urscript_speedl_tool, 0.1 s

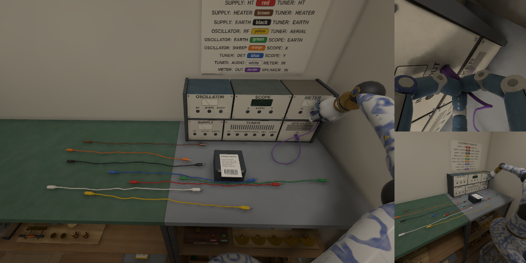R 515 434 643, 4 76 65, -3 65 -76, 0, tips 0 -6 131, 8 3 135, -8 4 134. Base. Head 1 39. Camera 619, 0 63 78, 100 0 0

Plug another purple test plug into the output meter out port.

speedl(in_tool([0.010, 0.005, -0.016, 0.00, 0.00, 0.00]), a=5)
rq_move(241)
set_thumb([0.000, -0.036, 0.032])
set_index([0.064, 0.036, 0.062])
set_middle([-0.053, 0.023, 0.053])
set_base([0.000, 0.000, 0.00])
set_head([0.00, 0.00])
